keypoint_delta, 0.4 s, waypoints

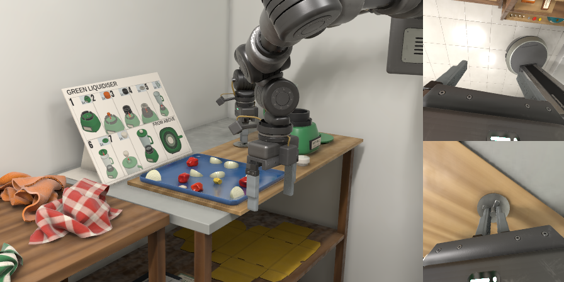R 118 497 1850, 0 100 0, -17 0 99, 14. L 125 400 1038, -1 100 0, 68 1 74, 110. Camera 534, 0 26 96, 100 -1 0

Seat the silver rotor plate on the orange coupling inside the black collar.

R550375484499499513503499487 L500500500
